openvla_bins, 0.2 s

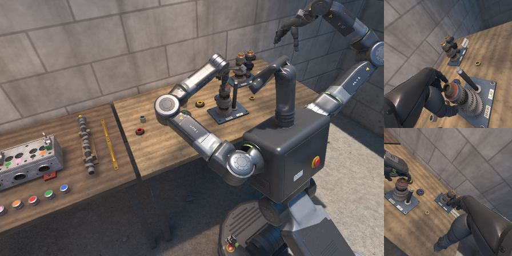R 438 -386 1079, 5 74 67, -58 -53 63, 96, tips 15 -12 123, 21 106 124, 4 106 125, -13 107 122, -28 104 102. L 167 -220 1181, 8 64 76, -24 76 -61, 42, tips 15 -7 124, 15 -86 126, 6 -43 74, -10 -41 66, -21 -40 59. Base. Camera 842, -5 -74 -67

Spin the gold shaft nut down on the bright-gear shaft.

128 128 128 128 128 128 255 128 128 128 128 128 128 128 128 128 128 128 128 128 128 128 131 137 121 140 130 125 114 128 128 128 128 128 128 128 128 128 128 128 128 128 128 128 128 128 128
